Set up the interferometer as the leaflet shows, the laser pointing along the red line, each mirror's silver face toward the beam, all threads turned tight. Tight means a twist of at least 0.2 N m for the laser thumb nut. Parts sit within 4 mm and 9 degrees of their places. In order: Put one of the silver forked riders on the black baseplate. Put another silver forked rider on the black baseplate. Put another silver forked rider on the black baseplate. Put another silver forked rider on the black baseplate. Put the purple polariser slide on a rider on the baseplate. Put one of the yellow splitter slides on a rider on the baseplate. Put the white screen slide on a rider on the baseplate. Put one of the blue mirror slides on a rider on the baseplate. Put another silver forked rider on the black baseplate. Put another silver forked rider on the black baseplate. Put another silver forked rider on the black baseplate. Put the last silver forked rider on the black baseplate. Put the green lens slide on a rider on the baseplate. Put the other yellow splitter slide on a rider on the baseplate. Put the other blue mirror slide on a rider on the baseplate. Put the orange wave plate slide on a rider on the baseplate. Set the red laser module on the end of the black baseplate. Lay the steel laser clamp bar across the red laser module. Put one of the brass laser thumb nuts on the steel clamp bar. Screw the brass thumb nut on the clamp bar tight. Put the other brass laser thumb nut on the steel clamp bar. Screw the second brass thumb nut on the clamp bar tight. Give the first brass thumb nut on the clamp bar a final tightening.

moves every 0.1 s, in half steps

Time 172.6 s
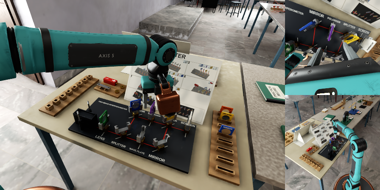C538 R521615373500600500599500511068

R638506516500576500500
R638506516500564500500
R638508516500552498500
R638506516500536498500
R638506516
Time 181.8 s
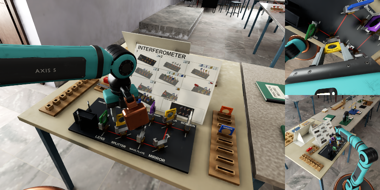C538 R487619359500600500591500541049

R498518498
R498522498
R498528500
R498532500
R498534500
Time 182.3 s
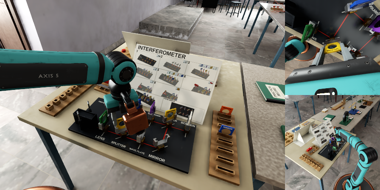C538 R487625359500600500591500541049

hold
R498512498
R498502498
hold
hold
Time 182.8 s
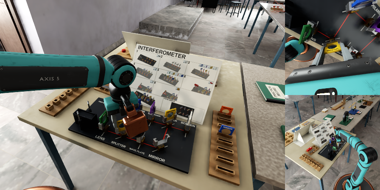C538 R487627359500600500591500541049

R498502500500500500519
hold
hold
hold
R498490498
R498480498
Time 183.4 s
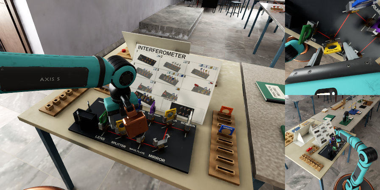C538 R487627359500600500591500541068

R498464498
R498446500
R517438497500502500500
R548438496500506500500
R588450492500512500500
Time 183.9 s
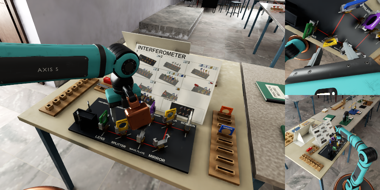C538 R491616358500600500592500539068

R617468489500518500500
R636486485500524500500
R644498485500528500500
R646504483500530500500
R646506483500532500500
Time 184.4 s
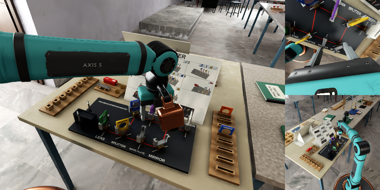C538 R519614356499600501597500522068

R646508485498534500500
R646508487498536498500
R645510491498536498500
R646510494500536498500
R646510497500536498500
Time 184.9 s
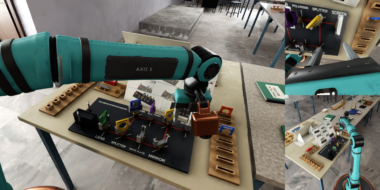C538 R550617354499600500600501498068

R646510504500536498500
R645508512500534498500
R643508521500532500500
R641512529500528500500
R637516539500526500500
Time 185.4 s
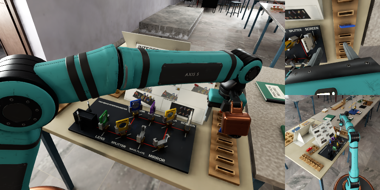C538 R579619358499600500597501475068

R621528539500522498500
R595540534500518498500
R561546523500512498500
R530542512
R509528506
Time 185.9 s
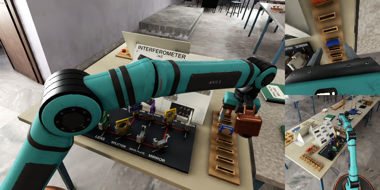C538 R596628364499600500594500465068

R500514502
hold
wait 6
R496496501
hold
hold
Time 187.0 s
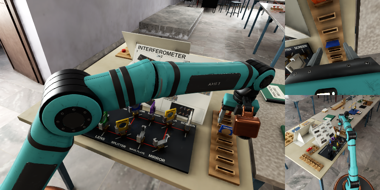C538 R596629364500600500594500465068

R498510500
R498524500
R498538500
R496542499
R496534499
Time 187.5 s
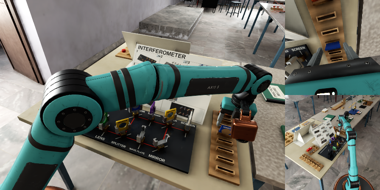C538 R596634364500600500594500465068

R496524499
hold
hold
R498498500
hold
hold
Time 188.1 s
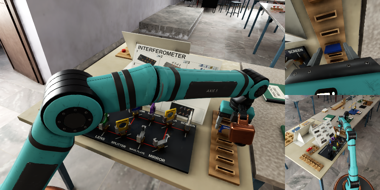C538 R595638364500600500594500465068

R498496500500500500460
R498496500500500500460
R498496500500500500460
R498498500500500500490
R498492500500500500490
R496482499500500500490
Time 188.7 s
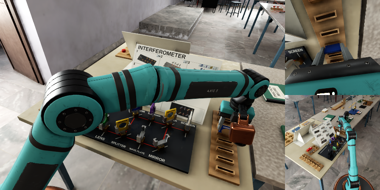C538 R596638364500600500594500465049

R496468499
R496452499
R491440494500486498500
R479432485500462500500
R465434472500438500500
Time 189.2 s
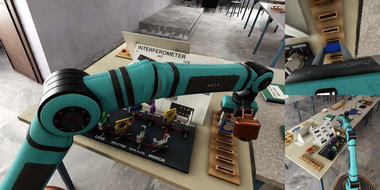C538 R595629363500600500596500471049

R452446464500422500500
R447462458500416500500
R445474458500414498500
R447482462498414498500
R445484468498414498500
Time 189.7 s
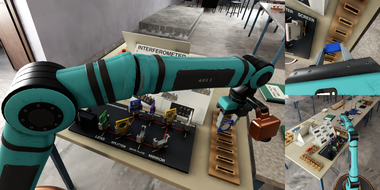C538 R585622355500600500596500528049

R446484473498412500500
R446486476500412500500
R447486481500412500500
R446486483500414500500
R448484487500414500500
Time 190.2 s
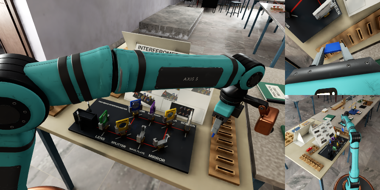C538 R575619351500600500561500579049

R448486487500414500500
R447486489500412500500
R447488489500412500500
R447486491500412500500
R448486493500414500500
